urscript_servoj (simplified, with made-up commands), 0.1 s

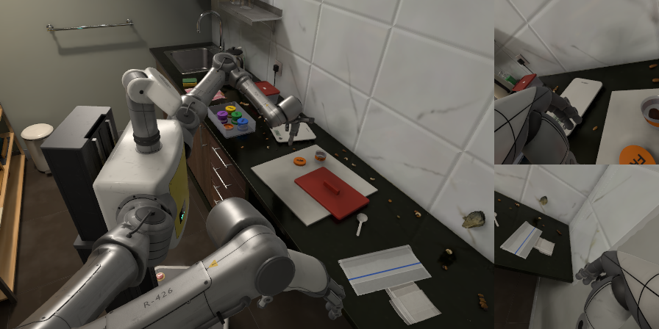R joints 76 122 -49 124 -73 70 -150, 402 -379 316, 0 0 -100, 100 0 0, 104, tips 9 -10 133, 25 112 135, 6 113 135, -11 113 131. L joints 68 92 -76 132 62 -100 132, 524 481 110, 2 2 -100, -25 -97 -3, 62, tips 12 -12 134, 26 -90 136, 7 -90 136, -11 -43 71. Torso joints 601. Base. Camera 291 -676 855, 3 79 -61, 100 0 4
right: servoj([1.3277, 2.1235, -0.8560, 2.1666, -1.2743, 1.2201, -2.6171])
right: rq_move(0)
right: set_thumb([0.009, -0.010, 0.133])
right: set_index([0.025, 0.112, 0.135])
right: set_middle([0.006, 0.113, 0.135])
right: set_ring([-0.011, 0.113, 0.131])
left: servoj([1.1902, 1.6024, -1.3184, 2.2979, 1.0782, -1.7449, 2.3044])
left: rq_move(102)
left: set_thumb([0.012, -0.012, 0.134])
left: set_index([0.026, -0.090, 0.136])
left: set_middle([0.007, -0.090, 0.136])
left: set_ring([-0.011, -0.043, 0.071])
set_torso([0.601])
set_base([0.000, 0.000, 0.0000])

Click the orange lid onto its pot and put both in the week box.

right: servoj([1.3281, 2.1248, -0.8566, 2.1669, -1.2725, 1.2194, -2.6178])
left: servoj([1.2071, 1.4526, -1.3171, 2.2216, 1.0805, -1.8075, 2.3474])
left: rq_move(101)
left: set_thumb([0.012, -0.013, 0.134])
set_base([0.000, 0.000, -0.0001])
